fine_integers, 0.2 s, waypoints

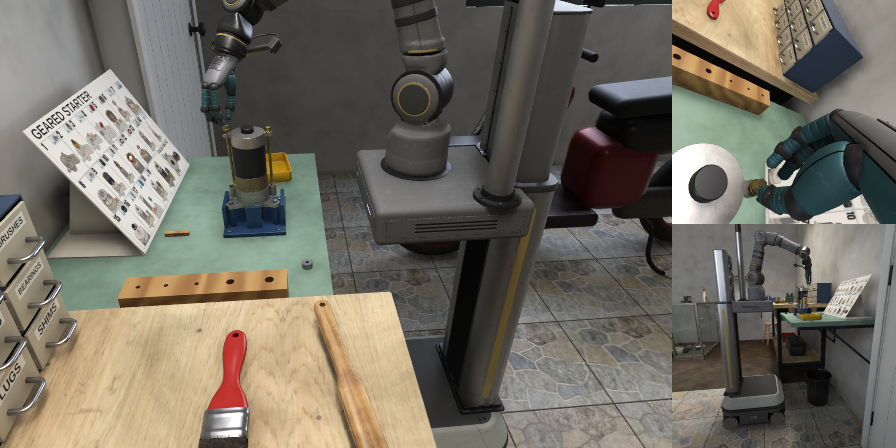R 454 3 1064, 1 0 -100, 58 82 0, 15, tips 13 25 104, 20 53 106, 5 53 105. Base. Camera 323 920 1379, -8 -84 -53, -100 10 0
45428,309,106408,9514,29872,-11,1510,1276,2543,10431,2030,5338,10560,527,5290,10488,0,0,0

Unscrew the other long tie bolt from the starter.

45663,251,106271,9521,29897,-21,1528,1307,2472,10434,2031,5330,10561,560,5239,10498,-1062,-1,0
